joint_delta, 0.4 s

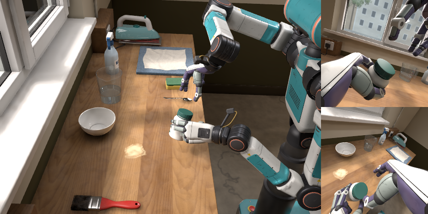R joints 113 11 -91 104 84 -109 158, 478 47 256, 15 24 -96, 45 -88 -15, 72, tips 15 7 123, 24 95 122, 6 92 123, -8 31 77, -18 32 69. L joints 1 14 -7 133 20 -46 55, 502 87 141, 50 -74 -45, -86 -39 -32, 60, tips 15 -9 123, 24 -83 123, 6 -84 123, -8 -28 64, -17 -31 57. Torso joints 355. Camera 584 1006 897, 0 -80 -59, -100 -2 3

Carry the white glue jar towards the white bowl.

R531465433468570554645508t500493499i500500500m500503499r500500501l500500502 L499502499501502501499485t504451482i497531495m500525493r500500498l500500501 T501
